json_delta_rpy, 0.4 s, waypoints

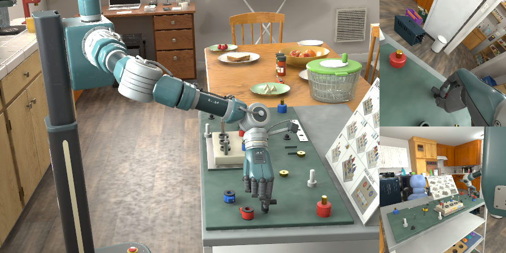R 346 -697 848, 0 0 -100, -33 -94 0, 8, tips 15 30 125, 15 64 126, 6 43 74, -10 40 66, -21 39 59. Base. Camera -216 -1800 1548, 29 88 -36, 94 -33 -5

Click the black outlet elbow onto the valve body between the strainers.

{"arm": {"position": {"x": 0.1, "y": 0.0, "z": 0.0}, "grip": 0.00, "thumb": {"thumb_x": 2.0, "thumb_y": 26.4, "thumb_z": -9.6}, "index": {"index_x": 4.3, "index_y": -26.8, "index_z": -10.5}, "middle": {"middle_x": 0.0, "middle_y": 0.1, "middle_z": -2.9}, "ring": {"ring_x": 0.0, "ring_y": 0.0, "ring_z": -3.0}, "little": {"little_x": 1.0, "little_y": 1.0, "little_z": -2.0}}, "base": {"forward": 0.2, "left": 0.1, "turn_left": 0.0}}
